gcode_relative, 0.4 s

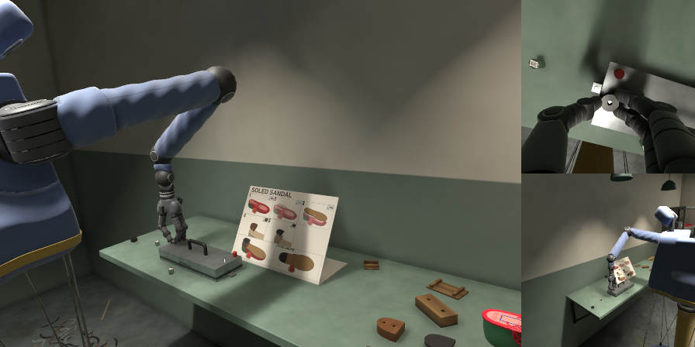R 629 51 75, 0 0 -100, 15 -99 0, 18, tips 0 -21 176, 15 20 177, -15 20 177. Base. Camera -291 -1168 620, 77 61 -20, 60 -79 -8

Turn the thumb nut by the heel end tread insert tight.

G91 G1 X1.0 Y-0.6 Z0.4 A-0.1 B-0.2 C-42.3 S3.6
